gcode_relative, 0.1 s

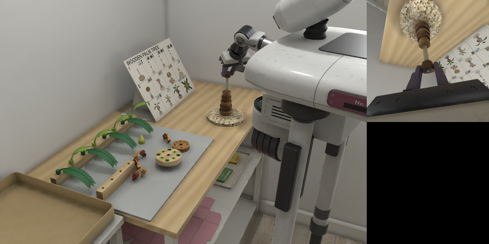R 678 -413 218, 48 -26 -84, 47 88 0, 31. Base. Camera -159 865 774, 57 -68 -46, -76 -64 -1

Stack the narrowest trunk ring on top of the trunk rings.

G91 G1 X0.1 Y0.1 Z-12.6 A0.0 B0.0 C0.0 S0.3
